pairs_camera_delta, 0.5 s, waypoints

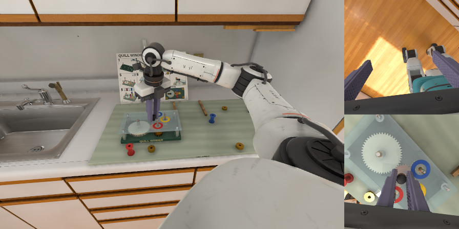R -82 10 602, -10 75 66, 74 -39 55, 19. L -314 213 48, 0 82 57, 62 -45 64, 128. Base. Head -51 35. Camera 446, 0 -82 -57

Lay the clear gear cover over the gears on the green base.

R: position x=+0 y=+6 z=+5 grip=-19 | L: position x=+0 y=+0 z=+0
